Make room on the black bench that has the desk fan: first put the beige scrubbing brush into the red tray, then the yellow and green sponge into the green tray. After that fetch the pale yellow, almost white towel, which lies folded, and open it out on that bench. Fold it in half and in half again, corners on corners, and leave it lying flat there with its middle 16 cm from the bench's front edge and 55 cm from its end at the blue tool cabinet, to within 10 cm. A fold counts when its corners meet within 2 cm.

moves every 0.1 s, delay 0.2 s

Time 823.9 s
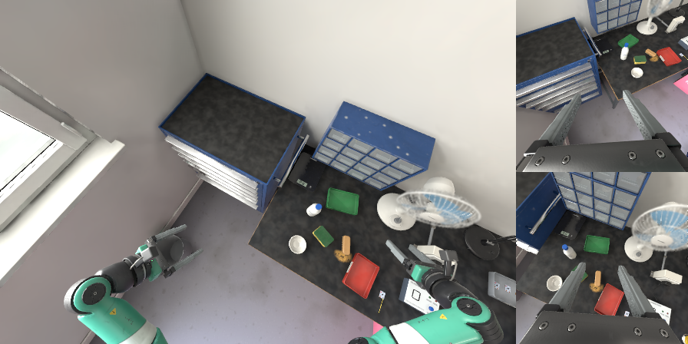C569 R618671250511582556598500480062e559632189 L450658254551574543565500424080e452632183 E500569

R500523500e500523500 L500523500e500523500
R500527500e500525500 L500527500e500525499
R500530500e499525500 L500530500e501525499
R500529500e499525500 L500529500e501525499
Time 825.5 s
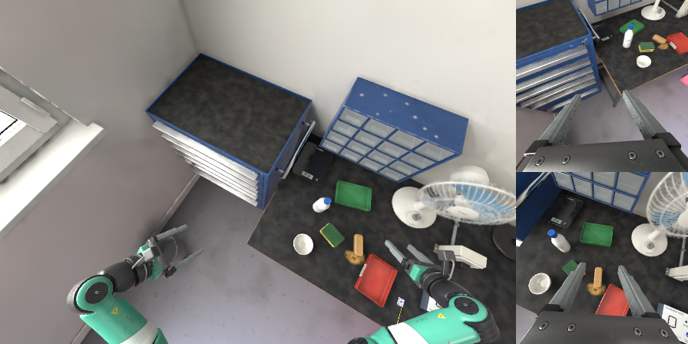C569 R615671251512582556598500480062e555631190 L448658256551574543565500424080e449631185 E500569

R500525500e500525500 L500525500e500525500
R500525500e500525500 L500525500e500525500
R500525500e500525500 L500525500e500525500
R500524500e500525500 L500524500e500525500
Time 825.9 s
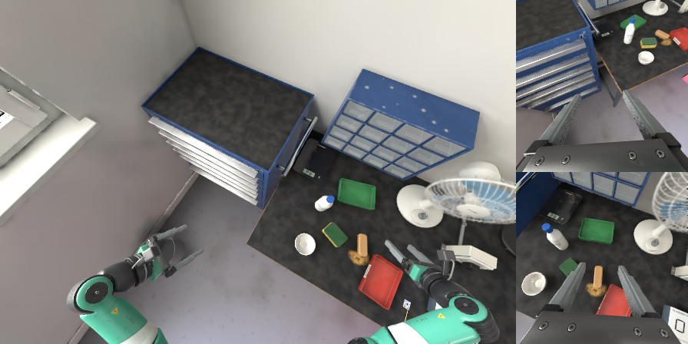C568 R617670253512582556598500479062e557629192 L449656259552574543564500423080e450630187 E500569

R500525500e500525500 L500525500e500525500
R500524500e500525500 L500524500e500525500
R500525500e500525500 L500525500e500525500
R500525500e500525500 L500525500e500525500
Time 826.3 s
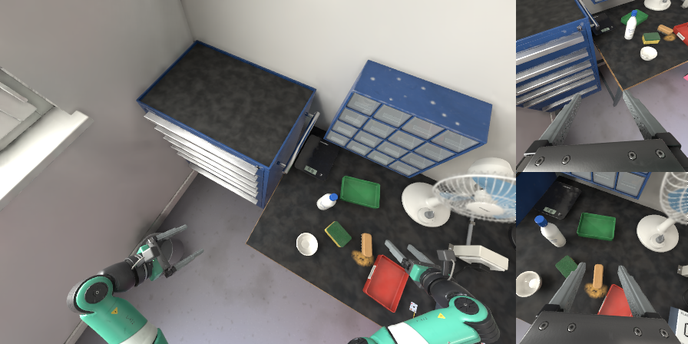C570 R623676253511582556598500481062e564636191 L455663256551574544565500424080e458637184 E500569

R500525500e500525500 L500525500e500525500
R500524500e500525500 L500524500e500525500
R500525500e500525500 L500525500e500525500
R500525500e500525500 L500525500e500525500
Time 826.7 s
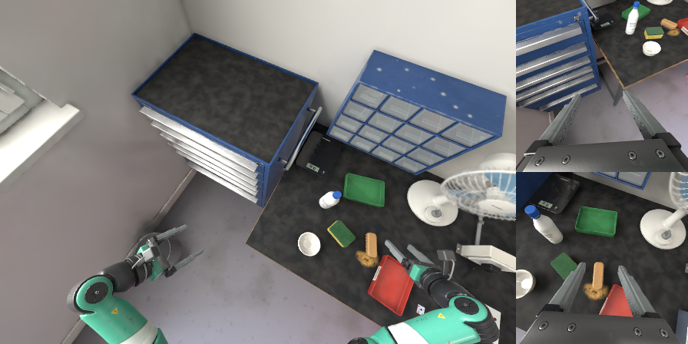C569 R618672252511582556598500480062e558631190 L450658256551574543565500424080e452632184 E500569

R500525500e500525500 L500525500e500525500
R500525500e500525500 L500525500e500525500
R500525500e500525500 L500525500e500525500
R500524500e500525500 L500524500e500525500
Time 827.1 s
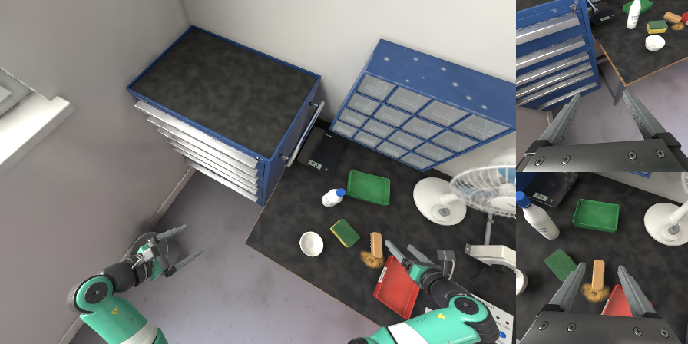C569 R621671251511582556598500480062e561631189 L453658255551574543565500424080e455632183 E500569

R500522500e500525500 L500522500e499525501
R500519500e501525500 L500519500e498525502
R500514500e501520500 L500514500e499520502
R500509500e501513500 L500509500e499513501
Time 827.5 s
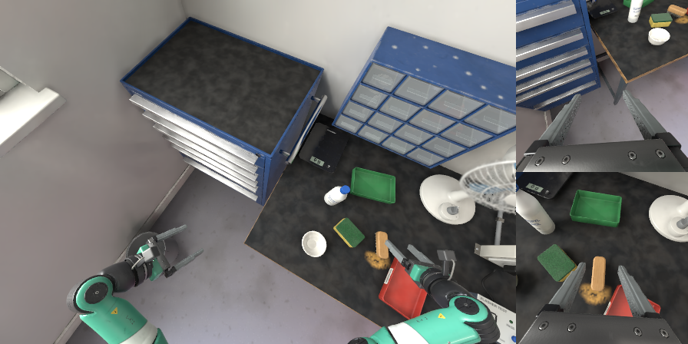C568 R616671251511582556598500480062e556631190 L448657256551574543565500424080e450632184 E500569

R500505500 L500505500
hold
hold
hold
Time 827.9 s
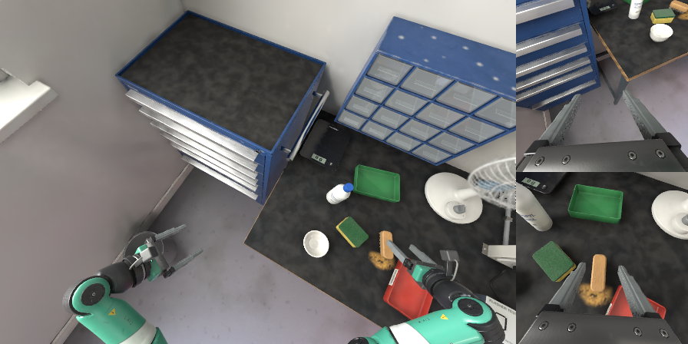C569 R619668250511582556598500480062e559629189 L451655254551574543565500424080e452629183 E500569

R500507501
R499514503
R498525506
R497533507500499500500
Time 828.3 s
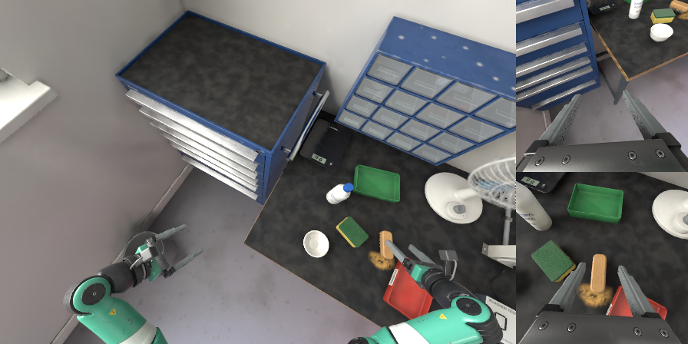C569 R618670250511582556598500480062e559629189 L451655254551574543565500424080e452629183 E500569

R497536505
R498534503
R499527501
R500521500
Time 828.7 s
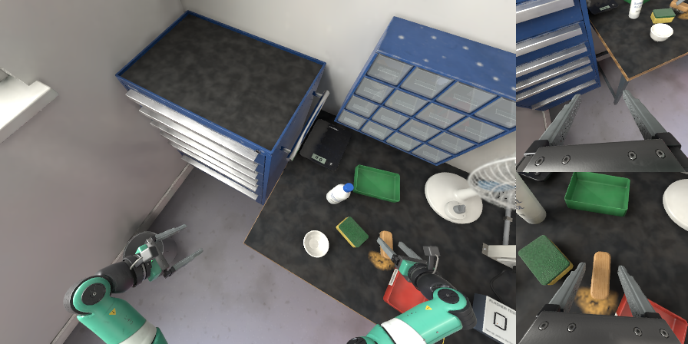C569 R618682252511582556598500481062e558629189 L451655254551574543565500424080e452629183 E500569

R501514500
R501509500
hold
R500502500
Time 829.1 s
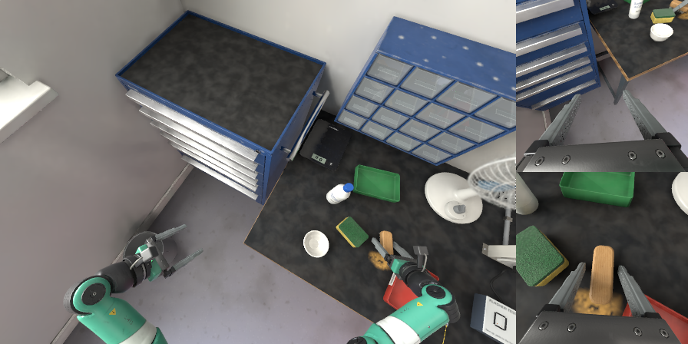C569 R618688253511582556598500481062e559629189 L451655254551574543565500424080e452629183 E500569

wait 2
R500499500
R500496500500500500460
R500495500500500500460
R500496500500500500460
R500499500500500500460
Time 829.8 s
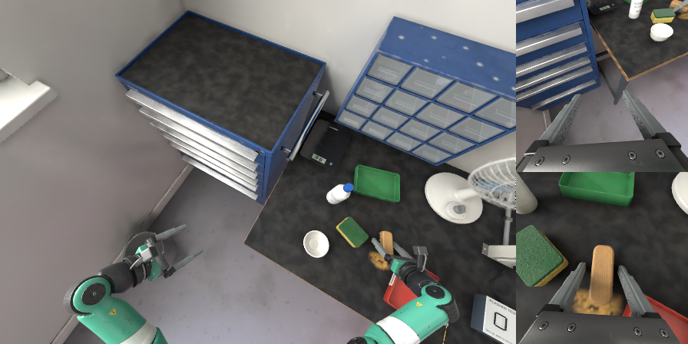C569 R618687253511582556598500481051e558629189 L451655254551574543565500424080e452629183 E500569

R500500500500500500490
R500500500500500500490
R500498500500500500490
R500491500
R500482499
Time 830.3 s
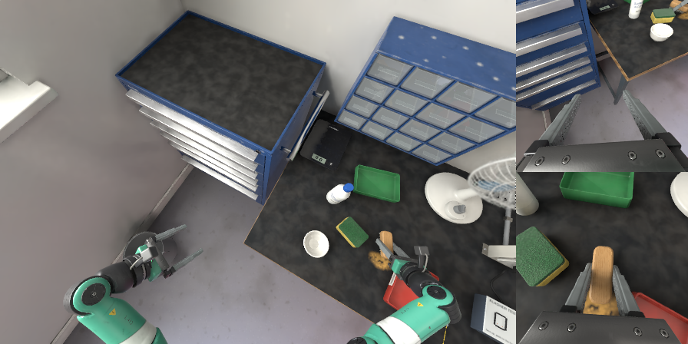C569 R618687253511582556598500481035e558629189 L451655254551574543565500424080e452629183 E500569

R501471496
R504463490500499500500
R509467477500498500500
R515477464500497500500 L500500500
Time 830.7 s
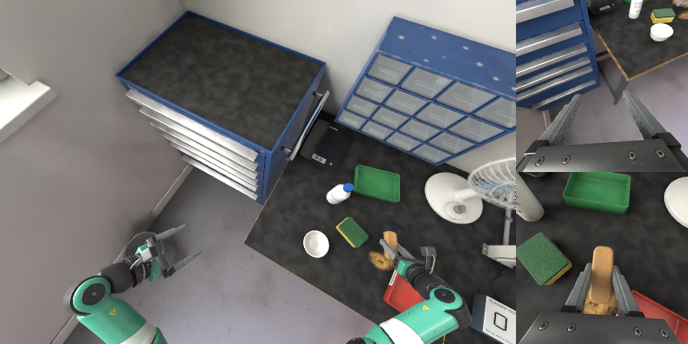C569 R618678251511582556598500481035e558629189 L451655254551574543565500424080e452629183 E500569

R520489451500496501500
R523497444500496501500
R524501442500496500500
R522503445499496500500
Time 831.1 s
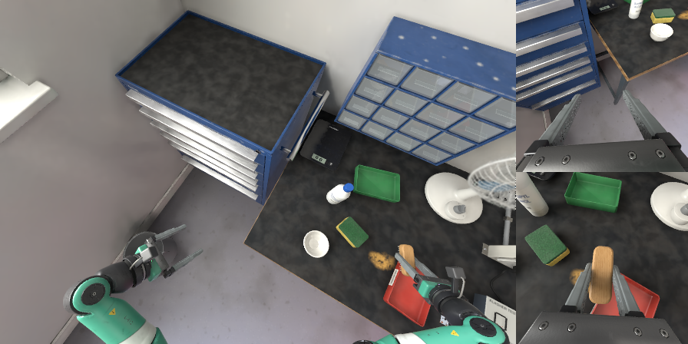C569 R624672236508582557599500485035e562628187 L451655254551574543565500424080e452629183 E500569

R518502456499496500500
R513502468
R507501483
R503501493
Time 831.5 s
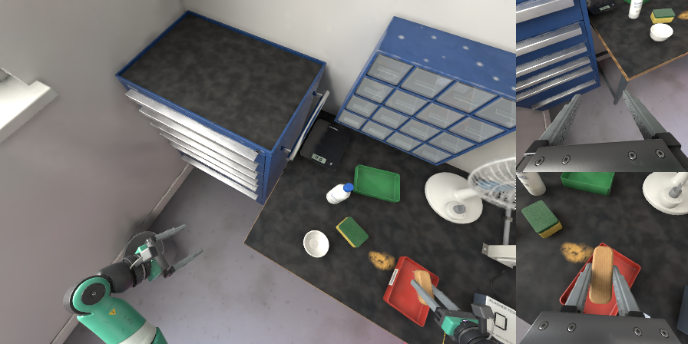C569 R631672219506582557599500490035e568627184 L451655254552574543565499424080e452629183 E500569

hold
hold
hold
hold
R500505500
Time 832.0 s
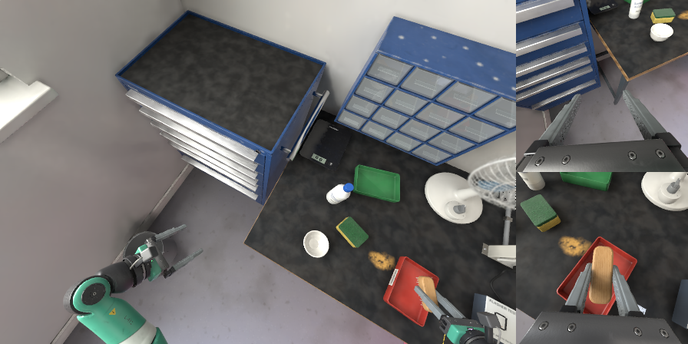C569 R632673217506582557599500490035e569627184 L451655254551574543565500424080e452629183 E500569

R499510500
R498519500
R498525501
R498527501
R499524500
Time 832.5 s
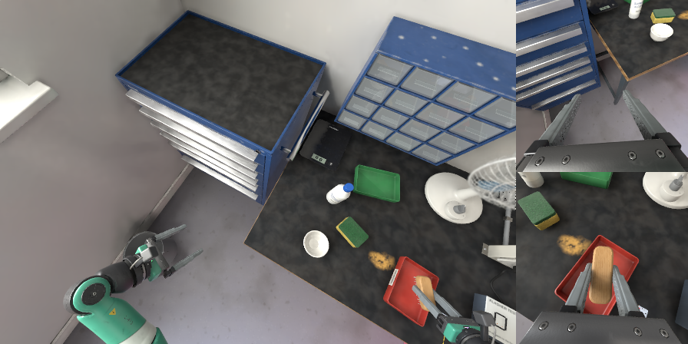C569 R631677217505582557599501490035e569627184 L451655254551574543565500424080e452629183 E500569

R500516500
R500510500500500499519
hold
R500502500
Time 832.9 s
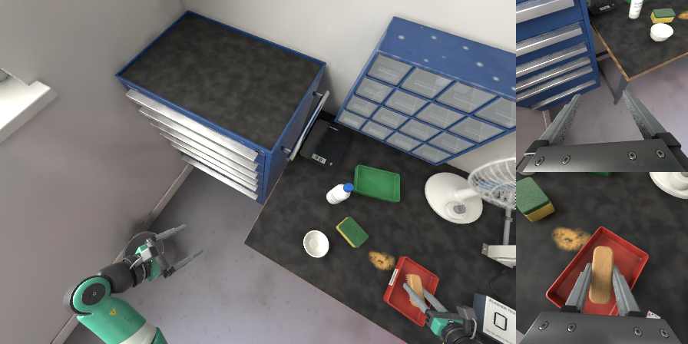C569 R631685218505582557599500490035e568627184 L451655254551574543565500424080e452629183 E500569

hold
hold
hold
R500491500
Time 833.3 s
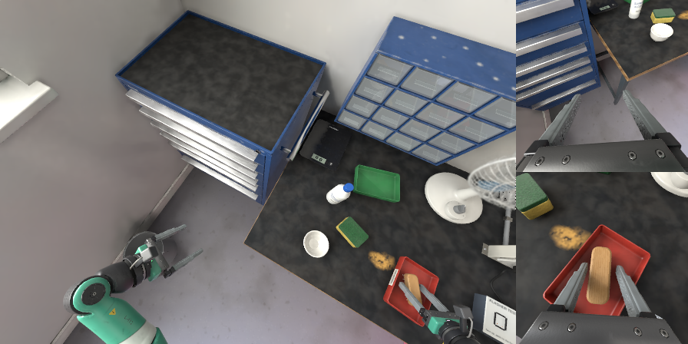C569 R631686218506582557599500490054e568627184 L451655254551574543565500424080e452629183 E500569

R499482500500500500526
R496469504500498500500
R492463509501496501500
R482466520502491501500
R472476531504486502500
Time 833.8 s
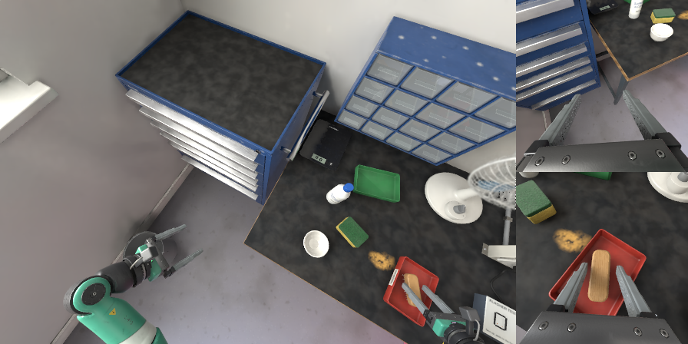C569 R630678218506582557600500491068e567627184 L451655254551574543565500424080e452629183 E500569

R462487541505481502500
R457494546505478502500
R455497548506477502500
R455497548506477502500
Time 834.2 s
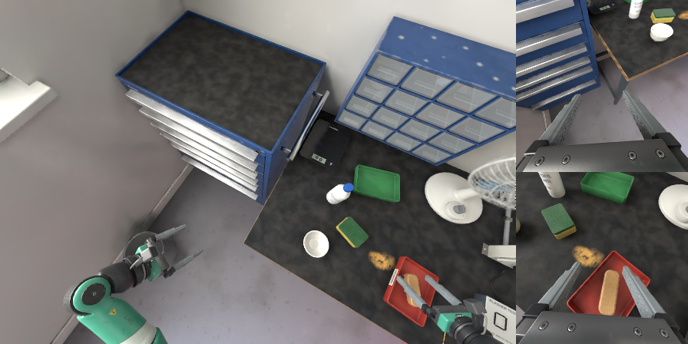C569 R620670229494580560600501508080e565628186 L451655254551574543565500424080e452629183 E500569

R454497548506477502500
R454497547506477501500
R456498546506477502500
R459498542506479502500
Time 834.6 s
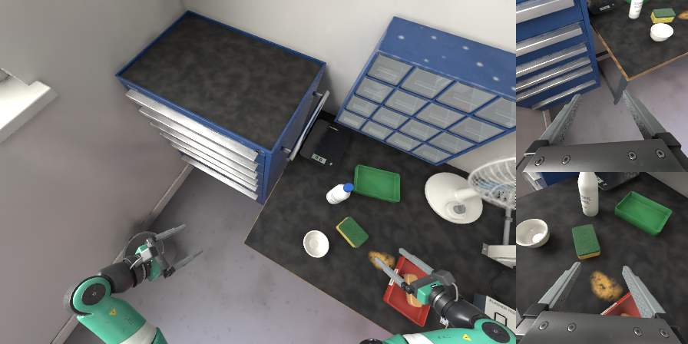C569 R604669247475576561593502536080e564628190 L451655254551574543565500424080e452629183 E500569

R468498534505483502500
R477498524503489501500
R488499513502494500500
hold
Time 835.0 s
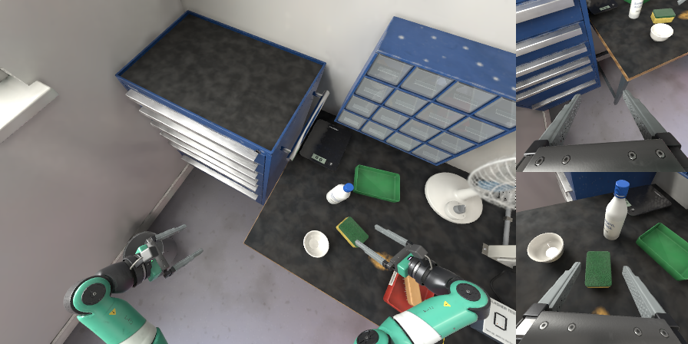C569 R590669260459571557582501558080e566627194 L451655254551574543565500424080e452629183 E500569

R499500501
hold
hold
R499508501
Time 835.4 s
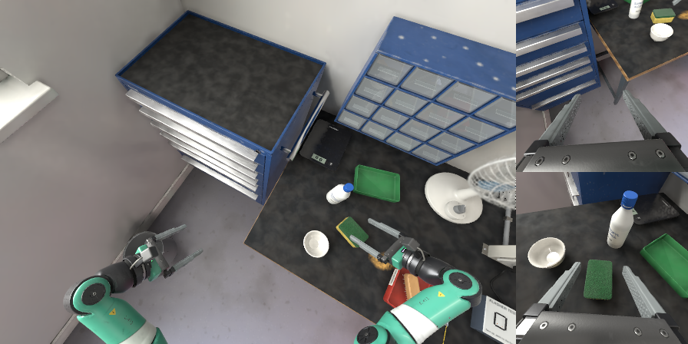C569 R588668263458571556580500560080e566627195 L451655254551574543565500424080e452629183 E500569

R498517502500499500500
R496530503
R496537503500499500500
R497538502
R499532501
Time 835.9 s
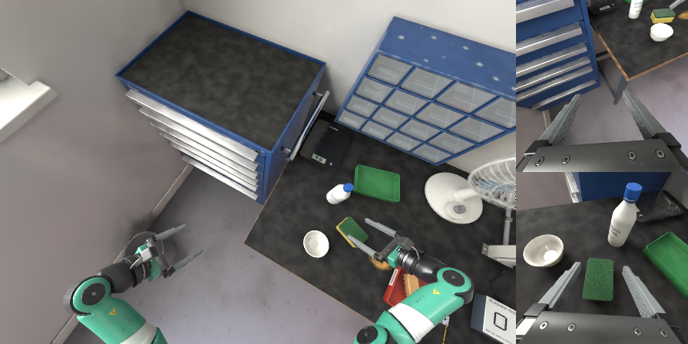C569 R587675264457571556579500561080e566627195 L451655254551574543565500424080e452629183 E500569

R500521501
R501512500
R500506500
hold
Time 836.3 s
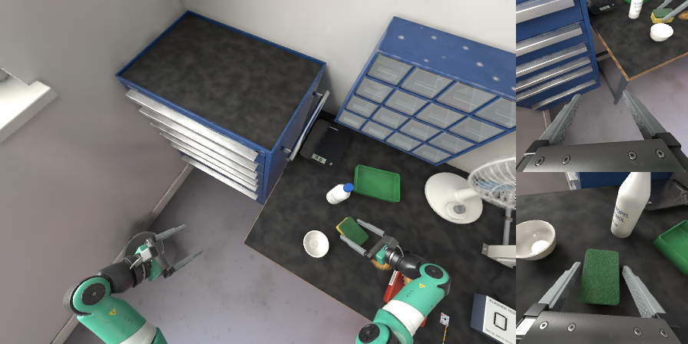C569 R587686264456571556579500561080e567627196 L451655254551574543565500424080e452629183 E500569

hold
R500500500500500500464
hold
hold
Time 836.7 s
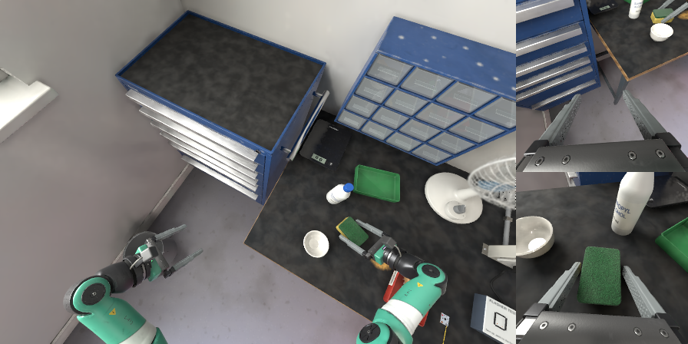C569 R587687264457571556579500561080e567627196 L451655254551574543565500424080e452629183 E500569

hold
R500500500500500500493
hold
R500500500
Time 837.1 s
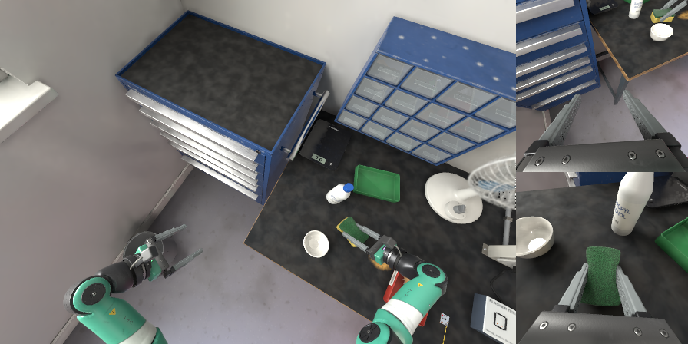C569 R587687264457571556579500561044e567626196 L451655254551574543565500424080e452629183 E500569

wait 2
R500493500
R500484500
R501472502500501500500
R504465506500503500500
